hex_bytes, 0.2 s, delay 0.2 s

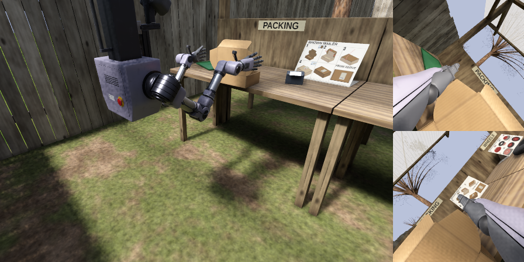R 305 269 1441, 0 2 100, 100 0 0, 28, tips 56 104 74, 30 141 100, 5 154 102, -20 145 97, -44 119 89. L 84 261 1654, 100 0 3, 3 0 -100, 29, tips 56 -104 74, 30 -143 97, 5 -153 102, -20 -145 98, -44 -122 85. Base. Camera 1332, -1 48 88, 100 3 0

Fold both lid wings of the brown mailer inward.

800800800800800800B40800800800800800800800800800800800800800800800800800800800800800B1F800800800800800800800800800800800800800800800800800800
